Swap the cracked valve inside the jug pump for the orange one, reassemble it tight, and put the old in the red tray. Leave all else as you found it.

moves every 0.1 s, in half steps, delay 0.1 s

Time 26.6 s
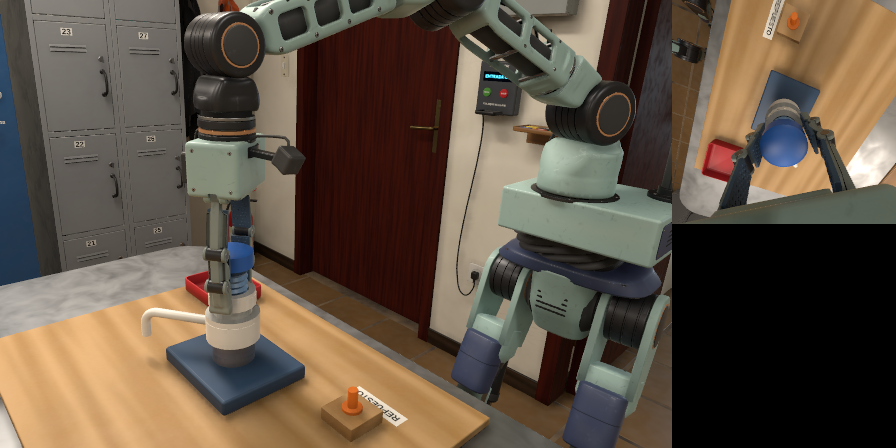C519 R469569394500600500504500400057e535479449

R502500501498380499500
R502500501498380499500
R502500501498382499500
R502500501500382500500
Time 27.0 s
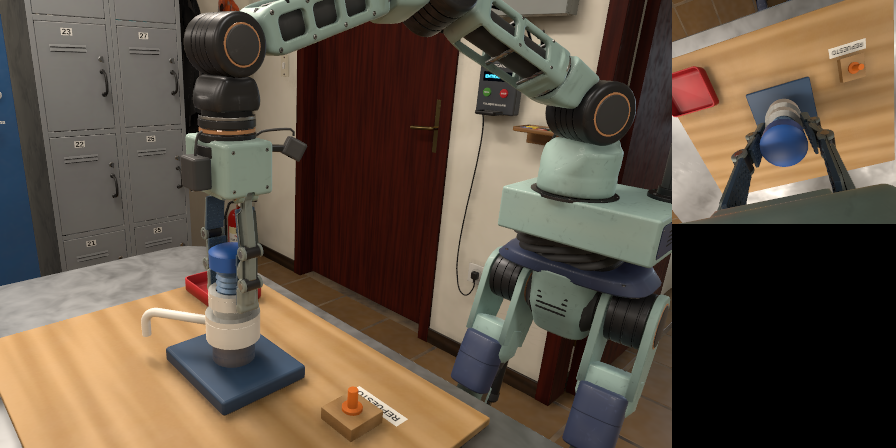C519 R469569394500600500574500433057e534480451

R502500501500380500500e487516519
R502500501500382500500
R502500501500382500500
R502500501500382500500
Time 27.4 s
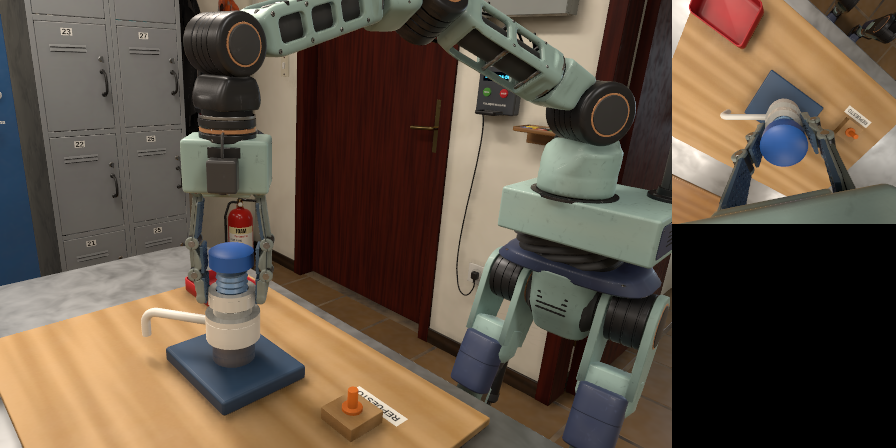C519 R469569395500600500599500515057e531483455

R502500501498382499500
R500498500498382499500
R500498500498382501500e489514518
R501498498498382501500
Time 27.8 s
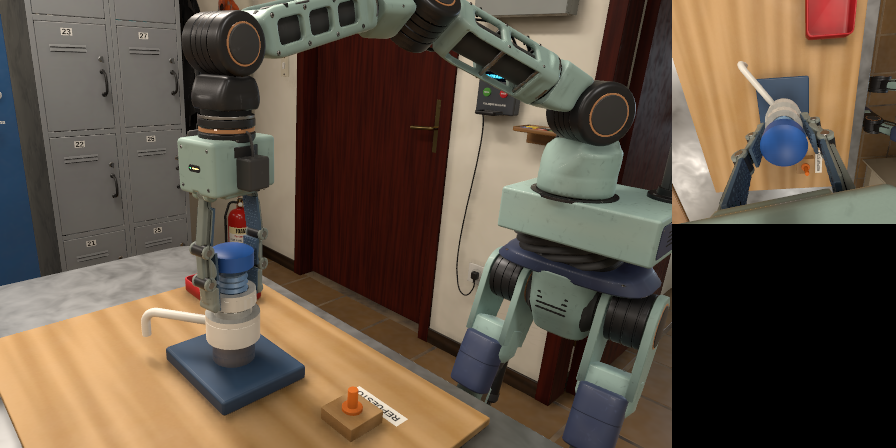C519 R469569395501600500550500586057e529485457

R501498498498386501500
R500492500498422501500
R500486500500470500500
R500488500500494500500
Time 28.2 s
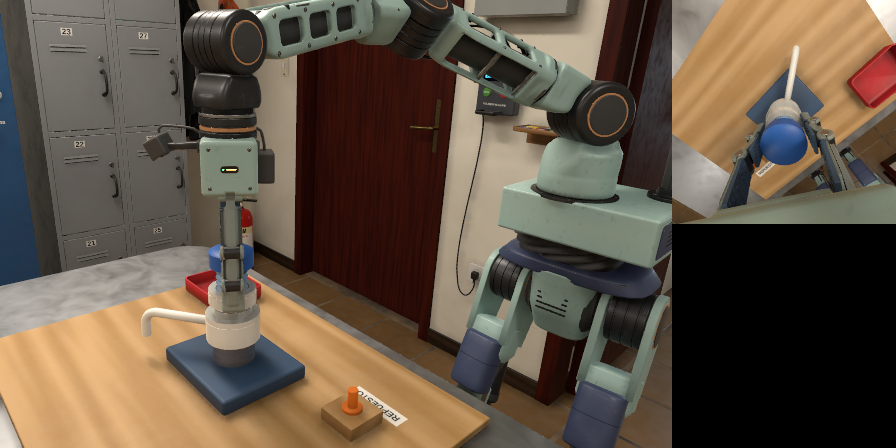C519 R469568395500600500474500597057e528487460

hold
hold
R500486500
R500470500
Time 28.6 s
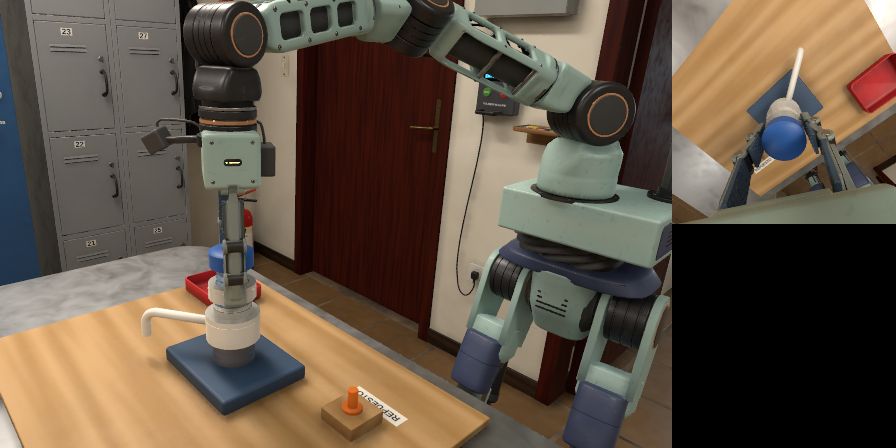C519 R469567395500600500473500596058e528487460

R500450500
R501438502
R515430514500502500500e510466515
R532436527501504498500e516454540
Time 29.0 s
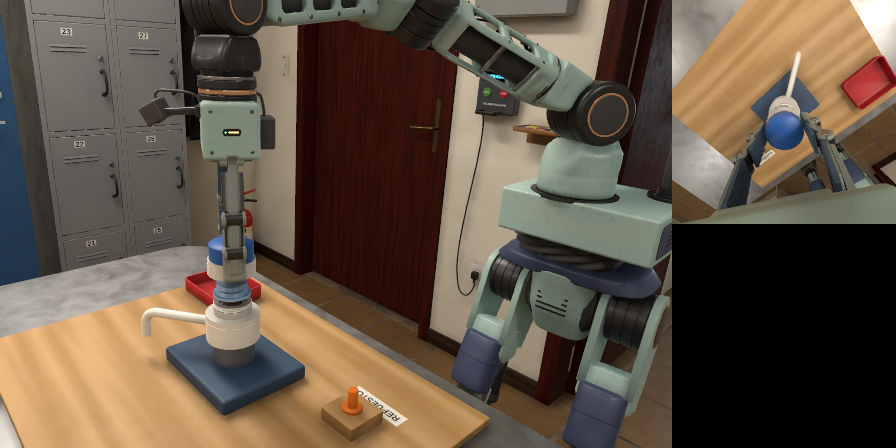C519 R469557395500600499474501596058e530483459

R551464549500506500500e521440568
R566498562501508498500
R571526565501510498500
R565544557501510498500
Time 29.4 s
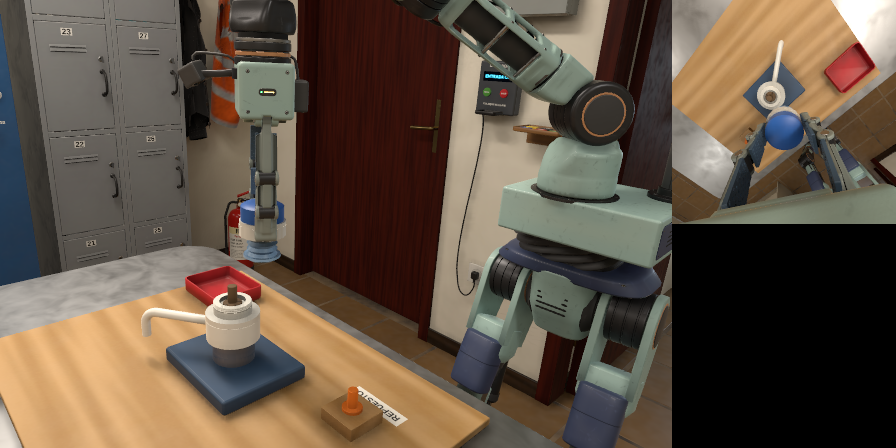C519 R480550404499600500478500597057e535470473

R549568542501508498500
R527586524501506498500
R510598509501504498500
R504598501501504498500e471540498
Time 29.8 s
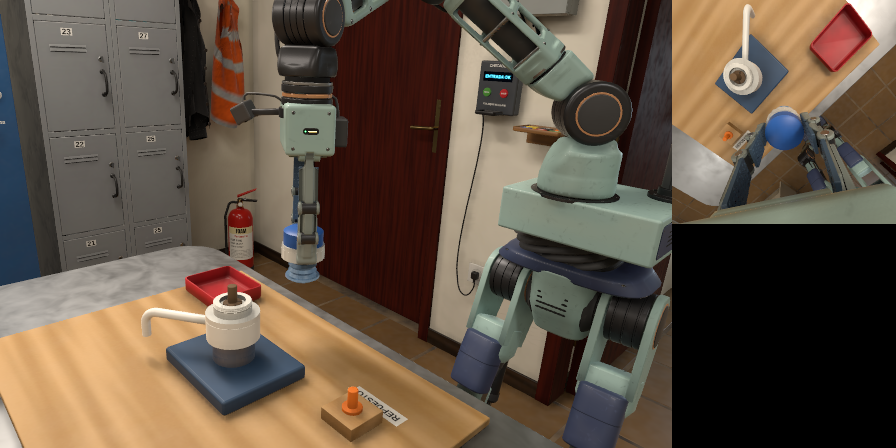C519 R490563414500600500484500599057e538466482

R502580499e473538499
R500564500
R500552500
R500548500
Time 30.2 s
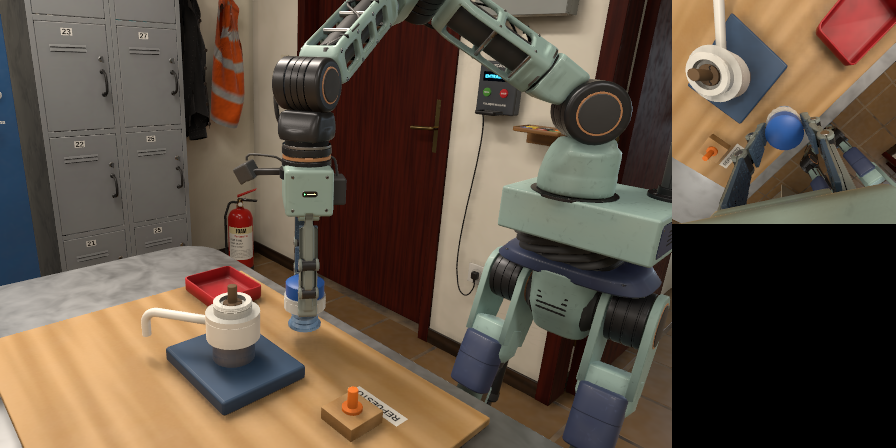C519 R490582414501600500486500599057e532474481

R500540500
R502534501
R500526500
R500520500
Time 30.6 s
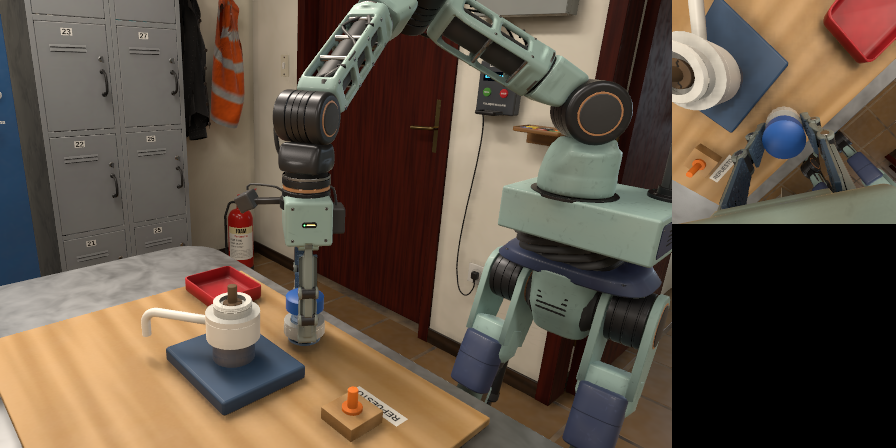C519 R490591414500600500486500599057e530478480

R500510500
hold
R500500500
hold
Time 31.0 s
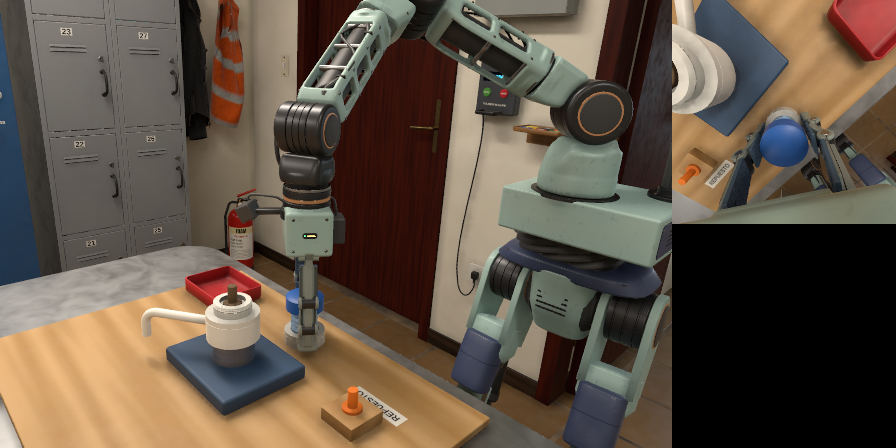C519 R491594414500600500486500599057e529480479

R500500500498502499518
hold
R500500500500500500500
hold
R500498500
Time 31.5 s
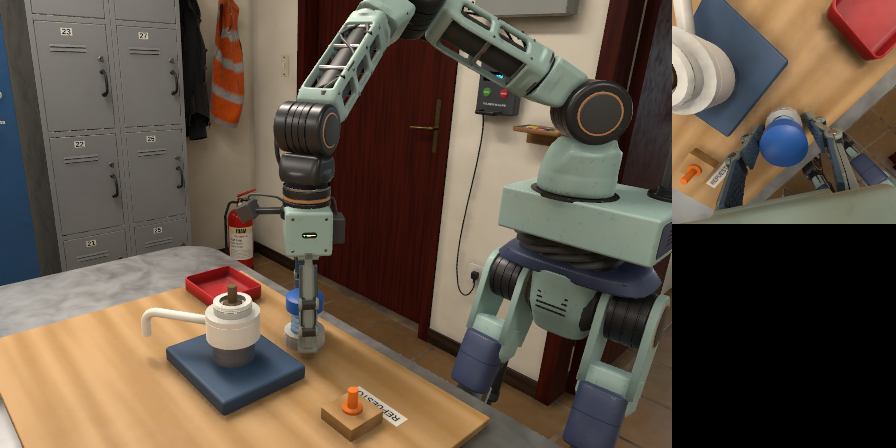C519 R491594414500600500486501599075e529480480

R499486502
R500468500
R500440500
R498418499499500502500
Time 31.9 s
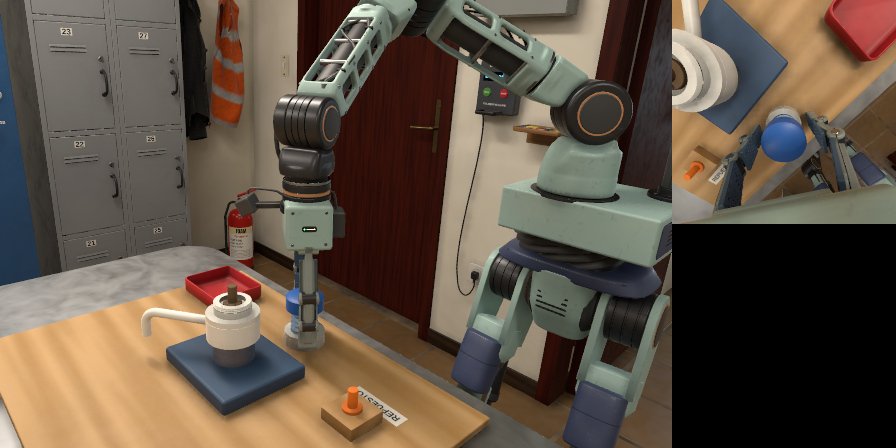C519 R490590414500600500486500599076e530478480

R497406497499500512500
R496406493497498520500e546436513
R492430485497498526500e544444506
R484454475496498530466
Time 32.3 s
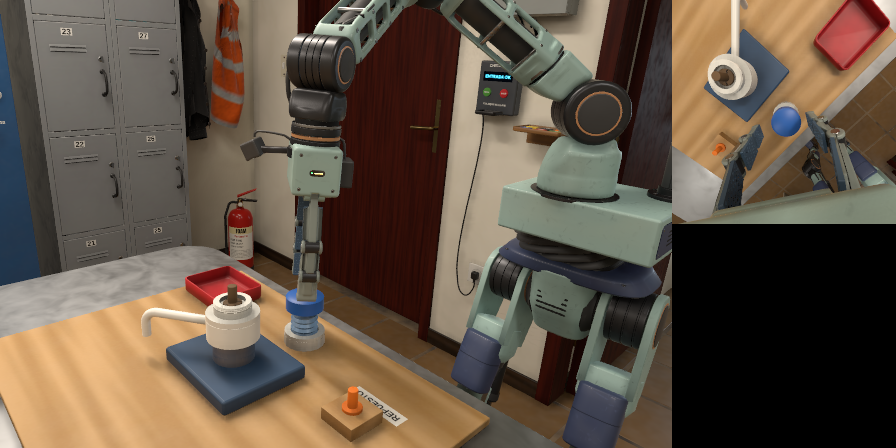C519 R490571413492600498485501599076e538465483

R481470464495498532500
R480480459495498534500
R477484456494498536500
R475484454494498536500
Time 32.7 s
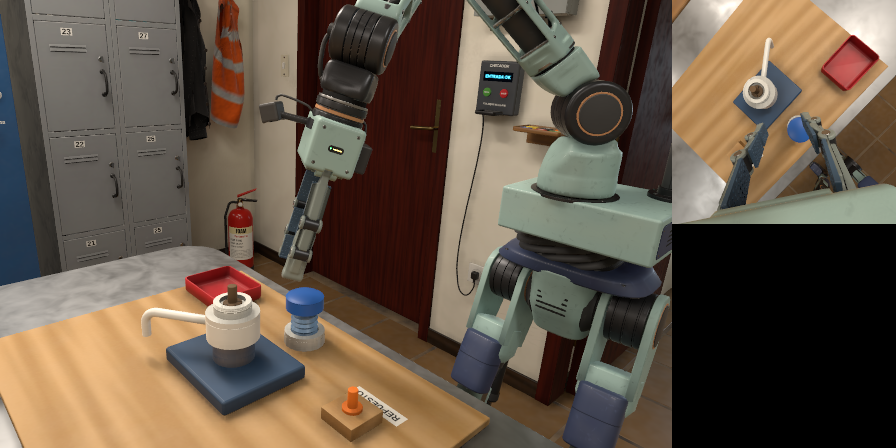C519 R486563406468595495484500599053e546456478

R472488459493498533500
R469496469494498529500
R472504480496498524500
R476506489497498518500
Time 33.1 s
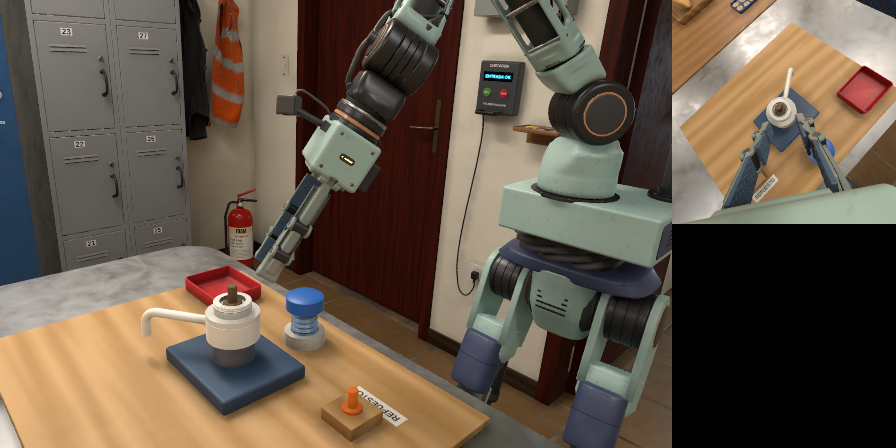C519 R480561398446583490482500598042e551452469

R486506496
hold
hold
hold
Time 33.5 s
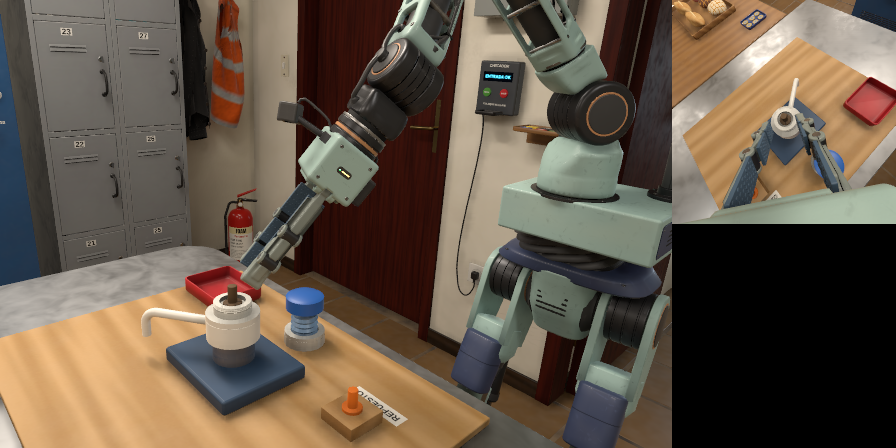C519 R477562396439579488482500598042e551453466

R490508499499500502488
R482516497
R478522496
R480522497500500500491e478522498
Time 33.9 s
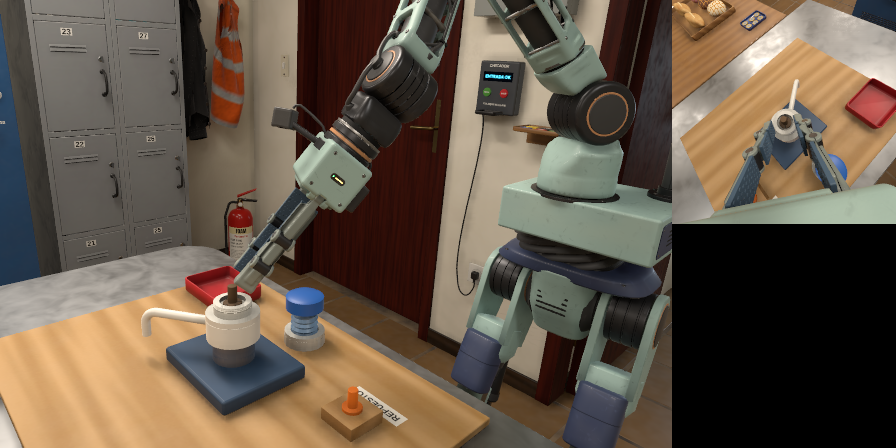C519 R474564396439578488482500598030e550454465

R484518498
R488514499
R492506498
hold
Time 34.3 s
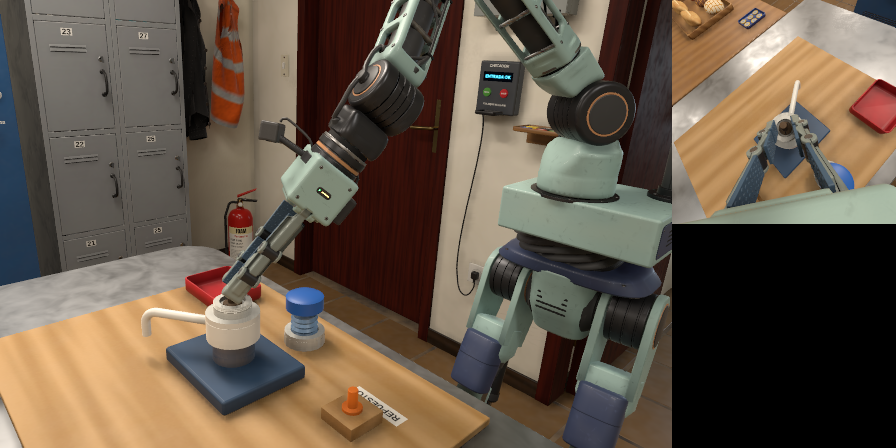C519 R471567395439578488482500598026e546458465

hold
R502500501500500500480
hold
hold
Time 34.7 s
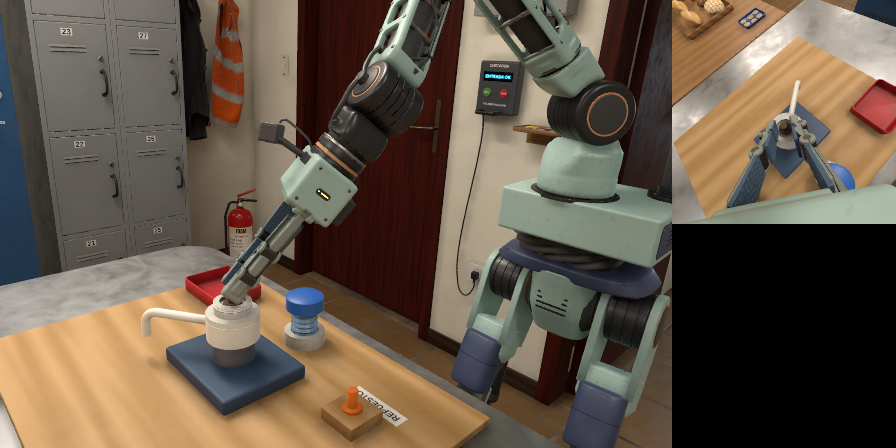C519 R471568395439578488482500598018e546458464

hold
hold
hold
R500488500
R499472502
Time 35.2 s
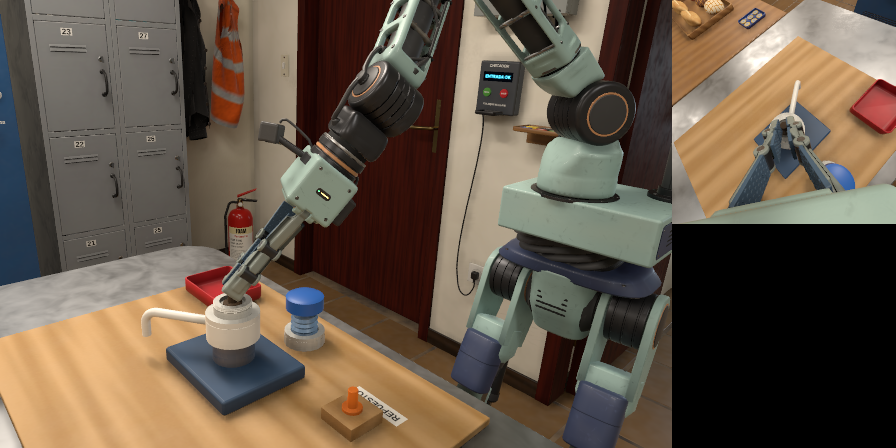C519 R471567395439578488482500598011e546458464

R498450508
R494442521500502500500
R486460552500510500500
R475488582500518500500e512486532
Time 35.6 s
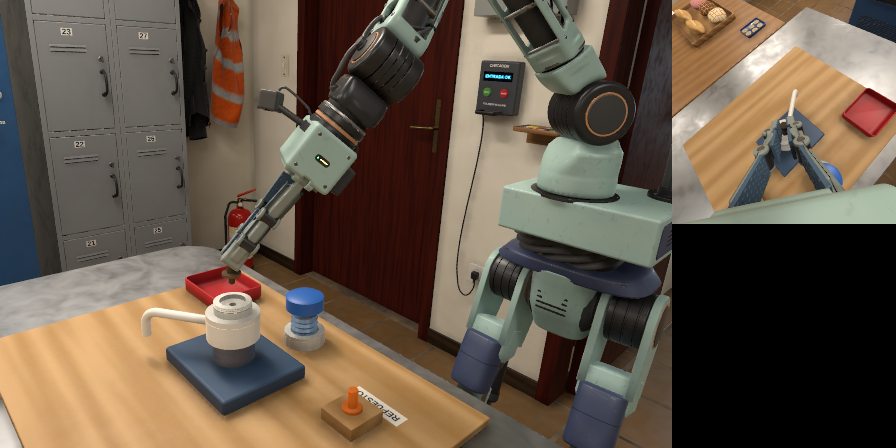C519 R470557399439578489483500599011e550454467

R471508600500522500500e503494534
R469516606500524500500
R473522600500522500500
R474530595502520499500
